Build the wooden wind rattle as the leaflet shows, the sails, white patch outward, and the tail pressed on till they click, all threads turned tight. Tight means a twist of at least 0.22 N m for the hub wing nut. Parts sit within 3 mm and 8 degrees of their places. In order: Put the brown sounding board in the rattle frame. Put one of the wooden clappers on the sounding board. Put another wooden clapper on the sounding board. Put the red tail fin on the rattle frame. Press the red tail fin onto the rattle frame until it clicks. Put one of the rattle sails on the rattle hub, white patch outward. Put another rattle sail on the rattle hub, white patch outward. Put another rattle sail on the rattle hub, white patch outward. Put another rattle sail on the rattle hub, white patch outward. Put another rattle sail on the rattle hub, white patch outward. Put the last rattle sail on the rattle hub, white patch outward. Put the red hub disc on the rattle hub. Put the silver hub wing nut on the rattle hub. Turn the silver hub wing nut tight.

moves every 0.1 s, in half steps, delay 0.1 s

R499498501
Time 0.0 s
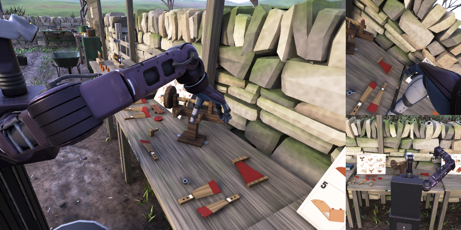C526 R525564376500600500594500534081t513490603i518589604m503590605r489590602l476588586e457535321

hold
Ri501500500r500491501l500498501
Rm501500500r500464495l502480506
Ri502500500m502500500r502446473l505455497
Rr502455456l506448474
Rl504465460
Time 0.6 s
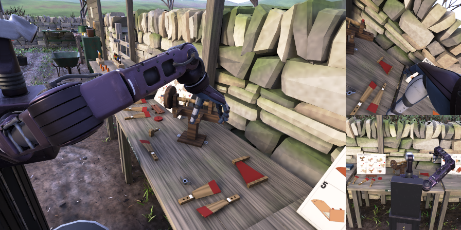C526 R525564376500600500594500534081t513490603i519589604m505590605r490544589l479556590e457535321

Rr501496480
Rl500499487
Rr500500498l501500498
Rr500501496l500501497 B501502503
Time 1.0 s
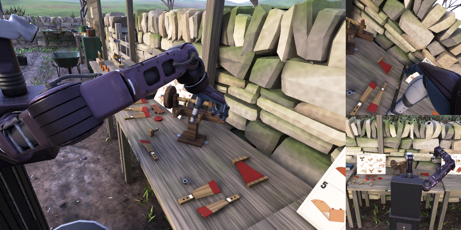C526 R525564376500600500594500534081t513489603i520589604m505590605r492533559l482532553e457534321

Rr500500498l501500498 B503506511
Rr500500498 B505512523
Rr500500499l500500499 B507518535
B510524546
